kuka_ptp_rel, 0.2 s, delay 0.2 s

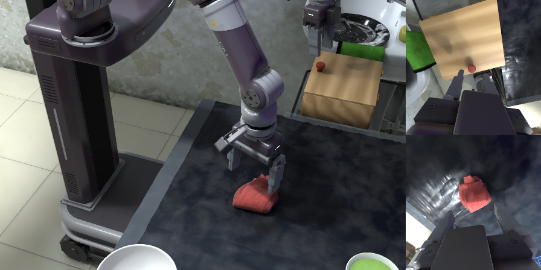R joints 18 48 19 77 0 36 -87, 507 -333 88, 0 0 -100, 93 -37 0, 94. L joints -8 39 20 76 3 36 -19, 559 108 157, 14 -5 -99, -42 -91 -1, 44. Torso joints 701. Base. Camera 664 -1084 867, -26 71 -66, 94 34 0

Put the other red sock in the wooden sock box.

R: PTP_REL {A1 -1.34, A2 4.83, A3 0.48, A4 -3.16, A5 0.05, A6 -2.08, A7 -0.41}
L: PTP_REL {A1 0.00, A2 -0.08, A3 0.04, A4 0.09, A5 0.00, A6 -0.07, A7 0.00}
